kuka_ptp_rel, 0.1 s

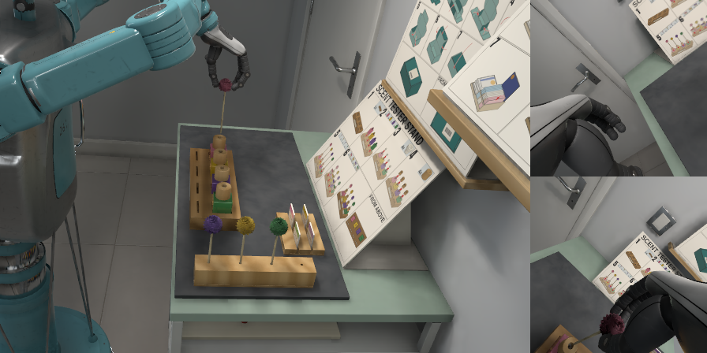R joints 124 -7 -92 82 79 -89 88, 486 111 246, 0 -3 -100, 100 1 0, 28, tips 15 25 125, 21 68 126, 4 67 125. L joints 106 87 -74 131 76 -85 53, 423 372 213, -1 0 -100, -99 -17 1, 50, tips 15 -14 124, 24 -79 125, 6 -79 125. Torso joints 269. Base. Camera 375 -1062 715, 17 84 -52, 98 -12 13

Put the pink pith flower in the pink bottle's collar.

R: PTP_REL {A1 -0.20, A2 0.02, A3 -0.15, A4 0.24, A5 -0.20, A6 0.10, A7 0.25}
R: GRIP(12.9)
L: GRIP(49.8)
